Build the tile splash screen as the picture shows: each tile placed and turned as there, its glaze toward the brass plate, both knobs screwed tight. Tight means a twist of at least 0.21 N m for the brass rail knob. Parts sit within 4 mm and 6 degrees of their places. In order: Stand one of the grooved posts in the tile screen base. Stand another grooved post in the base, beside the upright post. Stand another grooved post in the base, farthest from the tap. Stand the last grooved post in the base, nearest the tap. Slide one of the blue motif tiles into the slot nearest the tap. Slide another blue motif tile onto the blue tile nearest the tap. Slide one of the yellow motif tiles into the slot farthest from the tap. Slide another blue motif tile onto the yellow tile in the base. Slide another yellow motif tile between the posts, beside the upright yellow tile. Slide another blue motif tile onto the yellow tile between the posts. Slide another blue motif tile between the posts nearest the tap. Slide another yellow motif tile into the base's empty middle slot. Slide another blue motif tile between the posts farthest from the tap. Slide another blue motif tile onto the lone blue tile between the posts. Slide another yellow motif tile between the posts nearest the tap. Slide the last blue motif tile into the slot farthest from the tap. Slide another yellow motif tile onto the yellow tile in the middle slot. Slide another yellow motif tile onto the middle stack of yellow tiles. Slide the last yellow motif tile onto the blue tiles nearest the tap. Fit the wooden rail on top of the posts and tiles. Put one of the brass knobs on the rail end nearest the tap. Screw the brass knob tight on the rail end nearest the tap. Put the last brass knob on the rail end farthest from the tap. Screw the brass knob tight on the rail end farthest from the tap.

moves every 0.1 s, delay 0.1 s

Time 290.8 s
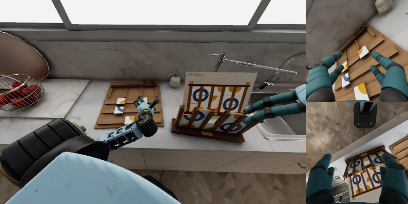C549 R579556278500600500415500553112t519434631i519566631m481566631r481434631e610511209 L488616350487546588575562479066t518542631i519459631m481459631r481541631e426614277 E532549

L416520533482475464500e485496476
L416519521484480465500
L423516508486485470500
L433515498489489476500
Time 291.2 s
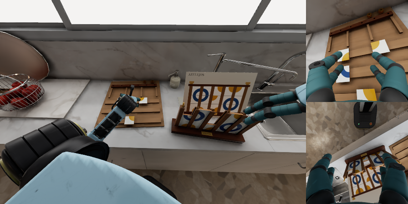C549 R579556278500600500415500553112t519434631i519566631m481566631r481434631e610511208 L463624362486568572596526494066t518542631i519459631m481459631r481541631e422613270 E532549

L449515493492493483500
L465514492495495488500
L480511494497496494500
hold
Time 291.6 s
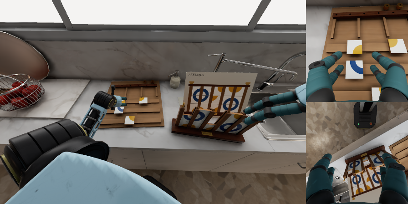C549 R579556278500600500415500553112t519434631i519566631m481566631r481434631e610511209 L445629362497578563600502501066t518542631i519459631m481459631r481541631e420611260 E532549

hold
hold
L500500499500500500500
hold
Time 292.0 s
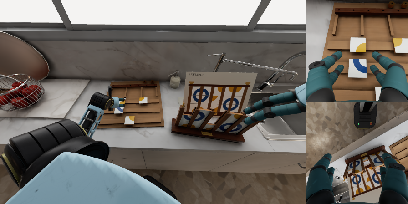C549 R579556278500600500415500553112t519434631i519566631m481566631r481434631e610511209 L443631361498579562600500504066t518542631i519459631m481459631r481541631e420611259 E532549

L500499499
hold
L500503499
L501511499500501500500e498499497
L501520499
L501525499
L501525499
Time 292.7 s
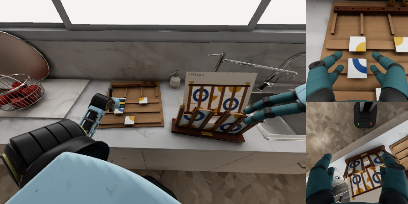C549 R579556278500600500415500553112t519434631i519566631m481566631r481434631e610511209 L443633361498579561600500503066t518542631i519459631m481459631r481541631e420611258 E532549

L500521498
L500515498
hold
hold
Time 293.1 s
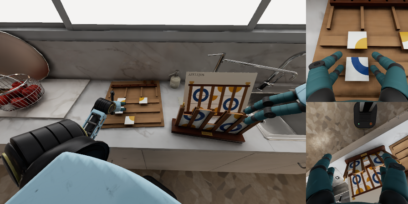C549 R579556278500600500415500553112t519434631i519566631m481566631r481434631e610511209 L443641361498579561600500503066t518542631i519459631m481459631r481541631e421612256 E532549

L500502499
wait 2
Lt500495500i500505500m500505500r500495500
hold
Lt500495500i500505500
